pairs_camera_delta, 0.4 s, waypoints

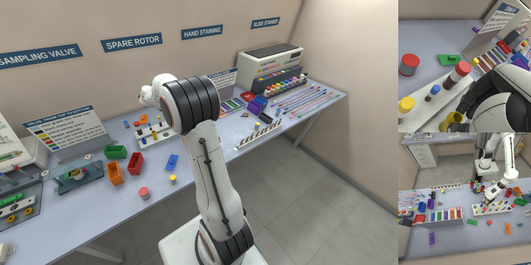R -141 -52 920, 0 72 70, 62 -54 56, 21, tips 31 50 178, 31 88 177, 6 95 178, -14 57 94, -31 55 84. Base. Head -32 45. Camera 702, 0 -71 -70

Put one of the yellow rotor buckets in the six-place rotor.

position x=+9 y=-27 z=-35 rotation rx=+0.6 ry=+0.0 rz=-0.2 grip=-14 thumb thumb_x=+2 thumb_y=+11 thumb_z=-3 index index_x=-1 index_y=-8 index_z=-2 middle middle_x=+0 middle_y=+0 middle_z=+0 ring ring_x=+0 ring_y=+0 ring_z=+0 little little_x=+0 little_y=+1 little_z=+0 | base forward=+0 left=+0 turn_left=+0.0
